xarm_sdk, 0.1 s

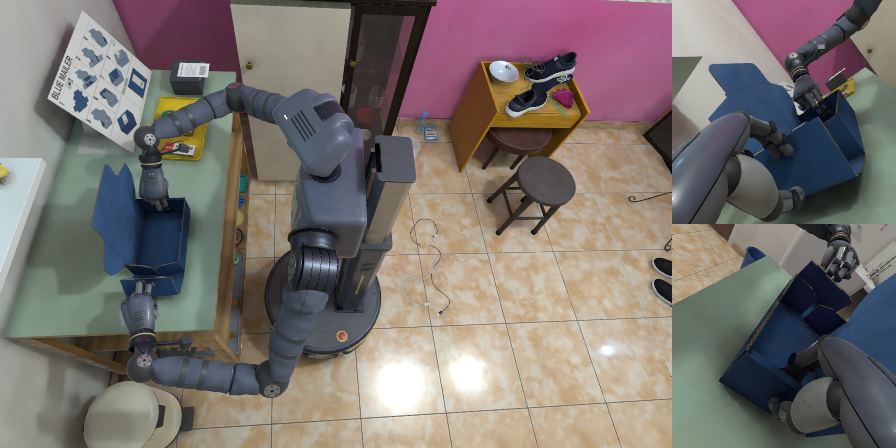R 544 -96 49, 1 9 -100, -11 99 9, 4, tips 16 36 124, 22 55 124, 7 55 123, -10 44 56, -22 41 50. L 515 216 83, 21 -63 -74, -23 71 -67, 40, tips 15 -21 124, 23 -72 125, 6 -79 125, -10 -40 66, -21 -40 59. Base. Camera 87 562 1184, -7 -47 -88, -100 0 8
right.set_servo_cartesian([544.0, -95.9, 48.6, 174.7, 1.0, -173.5])
right.set_gripper_position(36)
right.move_thumb(15.6, 35.8, 123.8)
right.move_index(22.4, 55.0, 124.0)
right.move_middle(6.7, 54.8, 123.3)
right.move_ring(-10.3, 43.7, 55.5)
right.move_little(-21.7, 41.4, 50.3)
left.set_servo_cartesian([515.2, 216.4, 83.1, -138.1, 0.2, -162.1])
left.set_gripper_position(352)
left.move_thumb(15.1, -20.8, 124.5)
left.move_index(23.4, -72.1, 125.1)
left.move_middle(6.2, -79.0, 125.1)
left.move_ring(-9.8, -40.0, 65.8)
left.move_little(-21.4, -39.6, 59.4)
base.move(0.0, 0.0, 0.0)

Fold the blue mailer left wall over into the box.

right.set_servo_cartesian([543.7, -95.3, 40.6, 174.3, -0.1, -173.7])
right.set_gripper_position(0)
right.move_thumb(19.1, 60.1, 113.8)
right.move_index(21.2, 46.1, 120.1)
right.move_middle(5.9, 47.2, 119.5)
right.move_ring(-10.3, 42.6, 55.8)
right.move_little(-21.3, 41.4, 50.5)
left.set_servo_cartesian([518.0, 184.7, 96.2, -137.0, -0.1, -165.4])
left.set_gripper_position(426)
left.move_thumb(15.1, -15.4, 124.5)
left.move_index(23.4, -81.2, 125.1)
left.move_middle(6.2, -76.9, 125.3)
left.move_ring(-9.9, -39.4, 65.6)
left.move_little(-21.0, -39.8, 59.6)
